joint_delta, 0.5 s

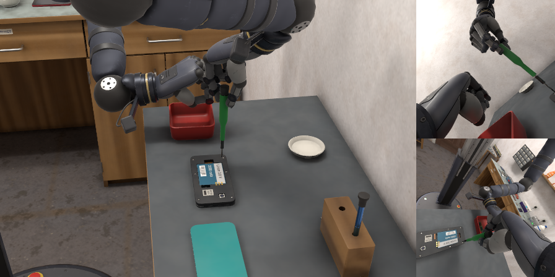R joints 71 19 -96 66 119 -76 -112, 481 -39 1020, 2 12 -99, -84 54 5, 1, tips 17 38 124, 17 62 125, 7 45 62, -10 43 56, -22 42 51. L joints 19 19 -85 80 -77 -87 107, 475 78 961, 84 22 -49, -51 4 -86, 0, tips 21 -44 81, 17 -48 124, 6 -44 74, -10 -40 66, -23 -38 60. Torso joints 920. Base. Camera 509 -868 1489, -6 83 -56, 100 7 -1

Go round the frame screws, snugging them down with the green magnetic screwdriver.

R500500500500500500500499t501522491i503480492m500500500r500499500l500500500 Lt500500500i500500501m500500501r500500500l500500500 B500500500
